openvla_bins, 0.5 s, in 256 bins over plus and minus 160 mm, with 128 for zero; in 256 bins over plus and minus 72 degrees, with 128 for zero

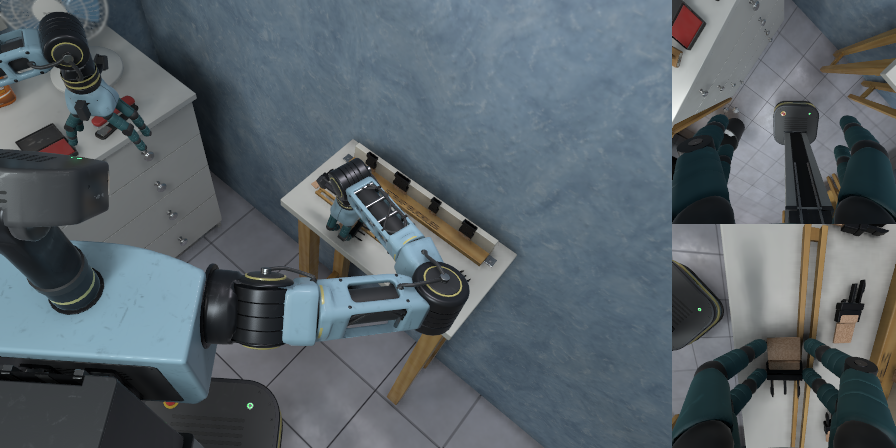R 32 -2 1206, 1 39 92, 64 -71 29, 38, tips 19 -25 131, 19 28 131, -19 28 132, -19 -28 132. L -443 -173 995, -5 53 85, 100 7 2, 112, tips 19 66 131, 19 -66 131, -19 -66 131, -19 66 131. Base. Camera 1043, 5 -53 -85

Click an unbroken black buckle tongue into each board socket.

117 141 127 117 124 131 82 128 128 128 128 126 128 128 127 128 128 129 128 128 128 128 128 128 128 255 128 128 128 128 128 128 128 128 128 128 128 128 128 128 128
